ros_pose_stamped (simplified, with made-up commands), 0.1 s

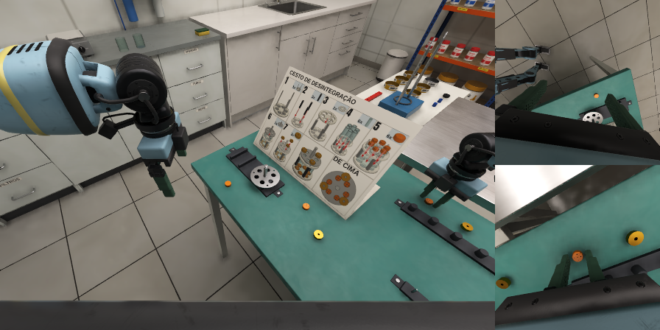R 487 -554 19, 0 -1 -100, -90 -43 1, 30. L 445 165 195, 1 -1 -100, 100 -1 1, 110. Base. Head 0 47. Camera 121 0 561, 68 0 -73, 0 -100 0
right_pose: {position: {x: 0.4869, y: -0.5538, z: 0.0194}, orientation: {x: 0.846, y: -0.534, z: 0.000, w: 0.004}}
right_gripper: {position: 0.0297}
left_pose: {position: {x: 0.4452, y: 0.1647, z: 0.1951}, orientation: {x: 0.711, y: 0.703, z: 0.001, w: 0.007}}
left_gripper: {position: 0.1100}
base: {forward: 0.0000, left: 0.0000, turn_left: 0.000}
head: {pan: 0.001, tilt: 0.821}

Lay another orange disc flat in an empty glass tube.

right_pose: {position: {x: 0.4870, y: -0.5537, z: 0.0166}, orientation: {x: 0.845, y: -0.534, z: 0.000, w: 0.004}}
left_pose: {position: {x: 0.4451, y: 0.1648, z: 0.1953}, orientation: {x: 0.711, y: 0.703, z: 0.001, w: 0.007}}
base: {forward: -0.0002, left: 0.0000, turn_left: 0.000}
